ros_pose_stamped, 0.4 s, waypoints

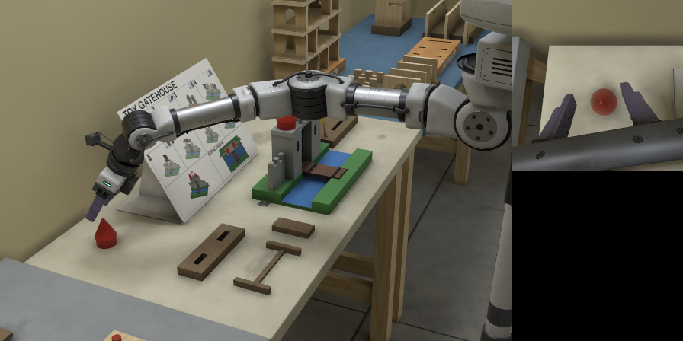R 931 403 94, 47 24 -85, 44 -90 -1, 62. Base. Camera -174 1211 839, 56 -69 -45, -79 -62 -4
pose: {position: {x: 0.9307, y: 0.4027, z: 0.0942}, orientation: {x: -0.937, y: -0.216, z: -0.265, w: 0.067}}
gripper: {position: 0.0624}
base: {forward: 0.0000, left: 0.0000, turn_left: 0.000}

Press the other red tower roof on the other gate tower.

pose: {position: {x: 0.9329, y: 0.4015, z: 0.0199}, orientation: {x: -0.936, y: -0.216, z: -0.269, w: 0.069}}
gripper: {position: 0.0724}
base: {forward: 0.0000, left: -0.0002, turn_left: 0.000}
